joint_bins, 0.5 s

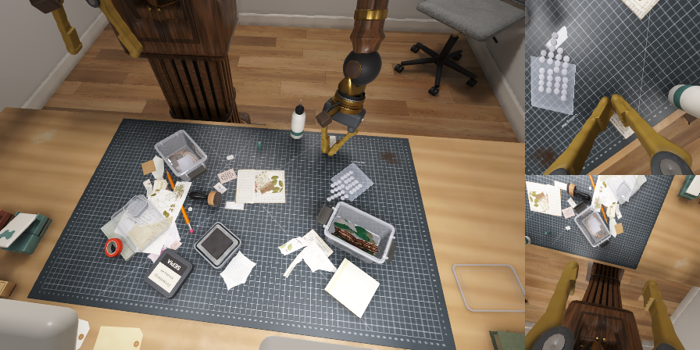R joints 120 6 82 82 119 90 -106, 429 34 286, 0 0 -100, 0 -100 0, 100. L joints 139 43 -19 105 5 -14 -76, 407 478 18, 26 -13 -96, -44 -90 0, 0. Torso joints 300. Camera 828 369 550, -52 -8 -85, -12 99 -3

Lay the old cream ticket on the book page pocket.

128 128 128 128 128 128 128 255 140 134 116 143 124 136 124 0 128
